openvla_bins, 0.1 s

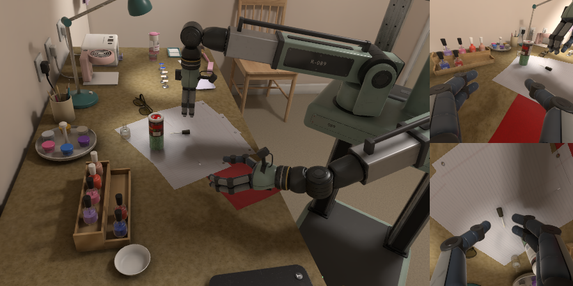R -85 -114 1085, -8 81 58, -2 58 -81, 36, tips 0 -27 146, 12 26 147, -12 26 147. L 18 70 862, -92 -9 38, 37 -52 77, 80, tips 0 49 145, 12 -48 147, -12 -48 147. Camera 656, 8 -81 -58

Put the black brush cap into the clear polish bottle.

126 132 133 129 120 121 72 128 128 128 128 128 128 128 128 128 128 128 128 128 128 128 162 128 128 128 128 128 128 128 128 128
